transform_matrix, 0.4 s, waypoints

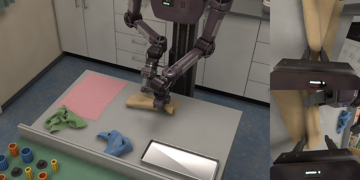R 356 -64 914, 63 -1 -78, 78 0 63, 69. L 391 53 865, -34 0 -94, -94 0 34, 31. Base. Camera 1699 501 2069, -71 -33 -62, -41 91 -1
right matrix: 0.009 0.777 0.629 0.356 1.000 -0.005 -0.009 -0.064 -0.004 0.630 -0.777 0.914; gripper: 0.069
left matrix: -0.005 -0.939 -0.344 0.391 -1.000 0.005 0.002 0.053 0.000 0.344 -0.939 0.865; gripper: 0.031
base: 0.000 0.000 0.000

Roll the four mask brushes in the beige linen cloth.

right matrix: 0.007 0.921 0.390 0.371 1.000 -0.004 -0.008 -0.063 -0.005 0.390 -0.921 0.917; gripper: 0.084
left matrix: -0.005 -0.939 -0.344 0.391 -1.000 0.005 0.001 0.053 0.001 0.344 -0.939 0.865; gripper: 0.029
